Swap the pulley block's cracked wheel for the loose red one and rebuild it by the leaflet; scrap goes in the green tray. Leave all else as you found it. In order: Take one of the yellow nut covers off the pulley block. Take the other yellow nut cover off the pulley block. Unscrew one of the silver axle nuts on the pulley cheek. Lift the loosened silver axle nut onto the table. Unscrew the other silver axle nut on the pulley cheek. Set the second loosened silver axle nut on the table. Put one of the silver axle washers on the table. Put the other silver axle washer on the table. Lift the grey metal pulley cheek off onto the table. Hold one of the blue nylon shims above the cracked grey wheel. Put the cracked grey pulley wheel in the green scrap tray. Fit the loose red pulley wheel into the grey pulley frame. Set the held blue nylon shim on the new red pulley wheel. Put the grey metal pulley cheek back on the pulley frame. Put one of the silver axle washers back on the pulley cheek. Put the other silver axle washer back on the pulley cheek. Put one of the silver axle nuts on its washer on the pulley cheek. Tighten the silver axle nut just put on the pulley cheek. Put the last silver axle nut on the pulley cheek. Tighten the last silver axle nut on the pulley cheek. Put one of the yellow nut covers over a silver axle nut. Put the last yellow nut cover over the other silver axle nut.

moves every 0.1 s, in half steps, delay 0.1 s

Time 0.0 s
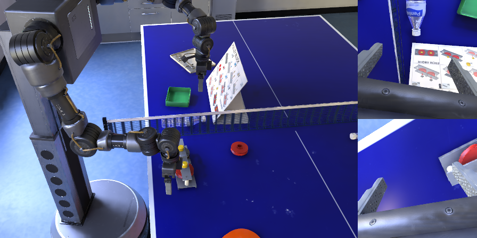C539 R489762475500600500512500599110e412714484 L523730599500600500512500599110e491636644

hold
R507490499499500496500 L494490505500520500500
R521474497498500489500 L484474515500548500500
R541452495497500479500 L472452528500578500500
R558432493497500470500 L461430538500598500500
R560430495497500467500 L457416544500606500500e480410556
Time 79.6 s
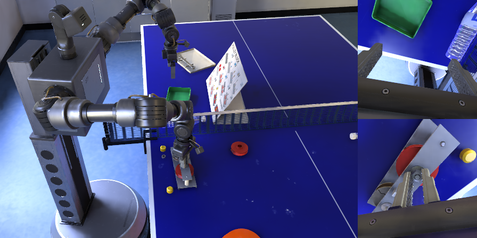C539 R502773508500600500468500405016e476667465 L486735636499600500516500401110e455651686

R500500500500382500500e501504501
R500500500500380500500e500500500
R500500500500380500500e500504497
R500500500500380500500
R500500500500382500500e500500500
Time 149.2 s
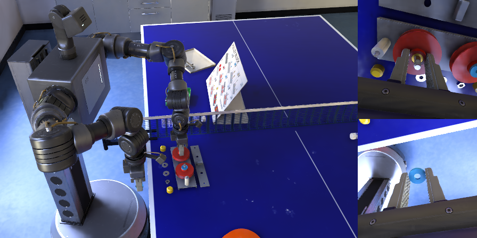C539 R462736447500600500515500401027e419651407 L498780533500600500514500401026e492683587

hold
hold
hold
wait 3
R507500520 L500488500
R516500542 L500472500
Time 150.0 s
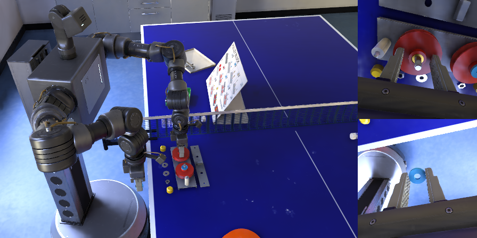C539 R462736447500600500515500401027e419651407 L498780533500600500514500401044e492683588

R527500569 L500450500
R535502590 L501432504
R541502603e585474571 L501414513
R542504607e586476581 L497404527e498422534
R542506610e586484587 L495404548e494406551
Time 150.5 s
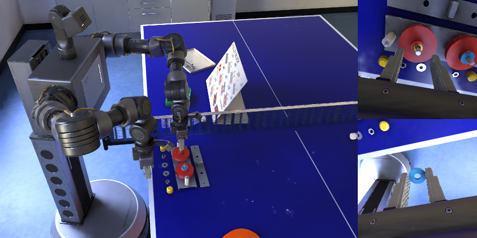C539 R471736467500600500515500401027e440645422 L498764535500600500514500401044e492670592

R544508611e580492589 L491416567e494414568
R545512610501498499500e576498593 L488432586e495434588
R545516610 L488446597
R544520609 L489456601
R542524607 L487464606
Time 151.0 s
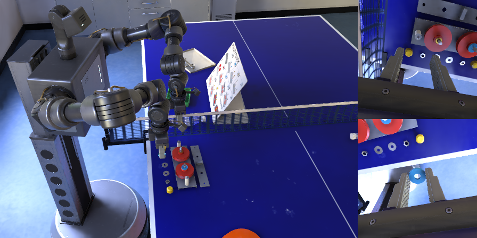C539 R482739494500600500515500401027e459645446 L496745554500600500514500401044e491654614

R541528606 L487470606
R541534603 L487476608
R540546598e543534601 L487480611e468470602
R538556593 L486484610e458462597
R534570583 L486486610e455474600
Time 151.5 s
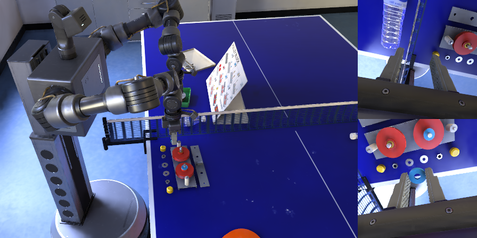C539 R493749521499600500516500401027e472653472 L493739581500600500514500401044e484647641

R527582569 L486488610e456492604
R519584545 L487492608e453504604
R513576523 L487494608e448508601
R505554506 L486494610e442514598
R501530499 L484494608e438518596
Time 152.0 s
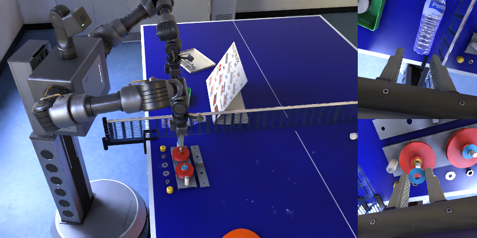C539 R498768534500600500516500401027e477668485 L490736609500600499514499401044e472647667

R499514499 L486496604e437522589
L488498600e435514574
L492500580e443502554
L493500558e458502537
R500500497 L496498528e479502519
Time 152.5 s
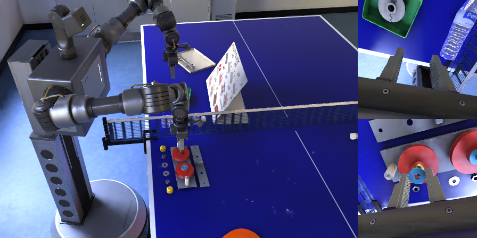C539 R498771534500600500516500401027e478669485 L487736633500600499514499401044e457651685

L498500510
L501500501
hold
hold
R499500499
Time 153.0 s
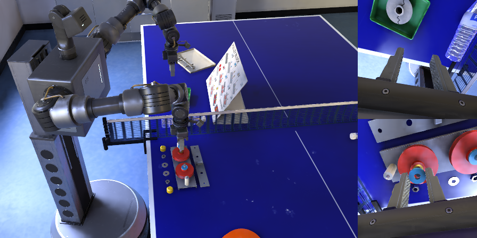C539 R498771534500600500516500401027e478669485 L487736636500600500514500401044e456651686

R499502499
R500510497
R500516497
R500512500
hold
hold
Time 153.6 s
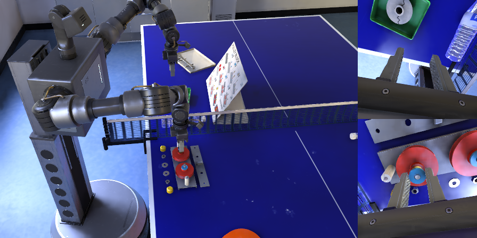C539 R498773533500600500516500401027e478671485 L487736636500600500514500401044e456651686

R499504499
R499510499
R499520499
R500522500
R500518500
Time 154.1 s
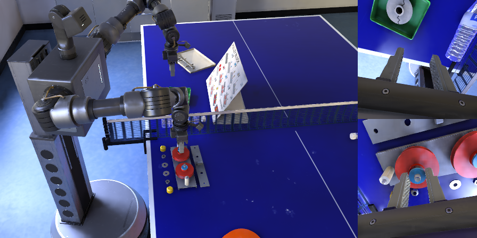C539 R498776533500600500516500401027e478673485 L487736636500600500514500401044e456651686

R500508500
R500502500
hold
hold
R500500500500500500511
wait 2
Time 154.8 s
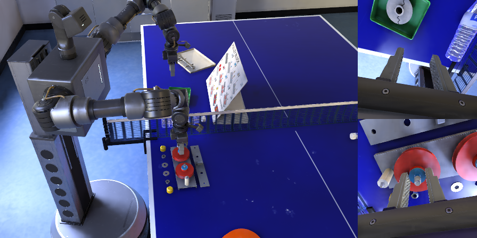C539 R498778533500600500516500401029e479674485 L487736636500600500514500401044e456651686

hold
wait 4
R500490500
R500478500
R500460500
R504450496500500500490
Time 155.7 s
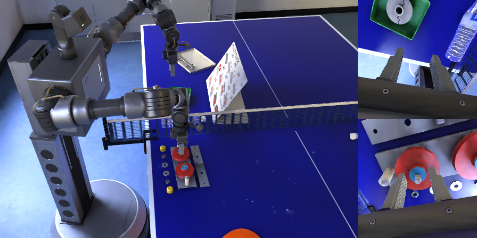C539 R498775533500600500516500401038e478671485 L487736636500600500514500401044e456651686

R536456481
R573474467
R591506458
R590534459 L501500499
R564556469
